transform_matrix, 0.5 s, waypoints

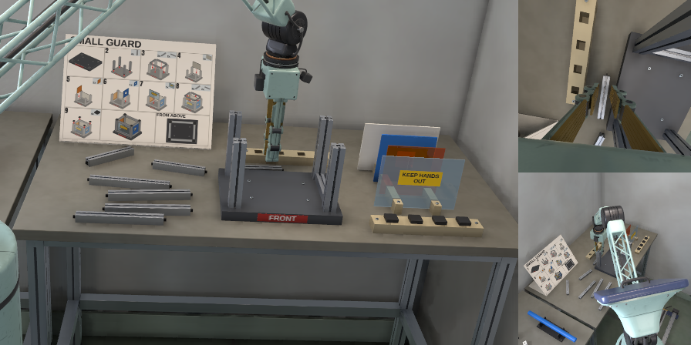R 677 -668 71, 0 0 -100, -100 -6 0, 30. Base. Camera -1126 -400 888, 89 -12 -44, -9 -99 9
matrix: 0.061 -0.998 0.000 0.677 -0.998 -0.061 -0.005 -0.668 0.005 0.001 -1.000 0.071; gripper: 0.030
base: 0.000 0.000 0.000

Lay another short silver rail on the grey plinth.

matrix: 0.061 -0.998 -0.002 0.678 -0.998 -0.061 -0.001 -0.676 0.001 0.002 -1.000 0.037
